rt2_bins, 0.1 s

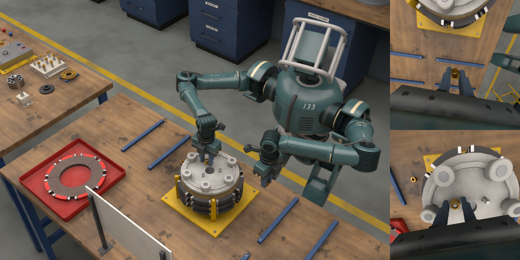R 449 -184 181, 0 0 -100, -13 99 0, 29. L 429 86 232, 0 1 -100, -100 8 0, 18. Base. Camera 1388 624 1490, -54 -50 -68, -66 75 -3

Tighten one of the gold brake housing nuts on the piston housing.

0 128 128 128 129 129 174 187 128 128 128 128 128 128 255 128 128 128
